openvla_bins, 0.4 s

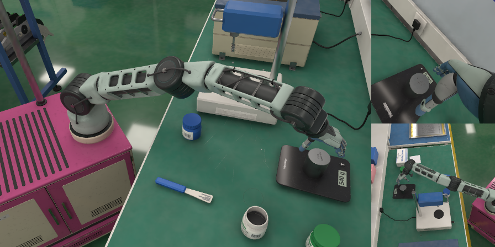R 386 71 908, 1 64 77, 100 -2 1, 81, tips 13 -11 103, 18 89 104, 3 89 105, -11 90 102, -23 87 86. Camera 844, 0 -70 -71

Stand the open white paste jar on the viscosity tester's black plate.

80 151 80 175 152 148 255 128 128 128 128 128 128 128 128 128 128 128 128 128 128 128
